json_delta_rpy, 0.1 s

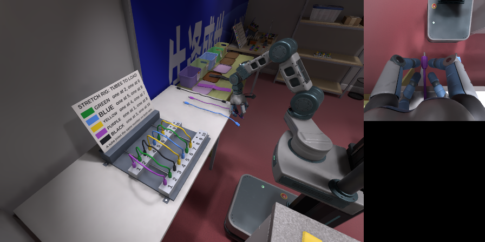R 421 -261 794, -28 0 -96, 68 71 -20, 33, tips 0 -26 157, 26 0 157, 0 26 158, -26 0 157. Base. Camera 326 731 1515, 37 -66 -66, -87 -49 1

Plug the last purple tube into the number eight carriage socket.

{"arm": {"grip": 0.17, "thumb": {"thumb_x": 0.0, "thumb_y": 5.6, "thumb_z": 0.0}, "index": {"index_x": -4.4, "index_y": 0.0, "index_z": -0.1}, "middle": {"middle_x": 0.0, "middle_y": -4.8, "middle_z": 0.1}, "ring": {"ring_x": 3.7, "ring_y": 0.0, "ring_z": 0.0}}}
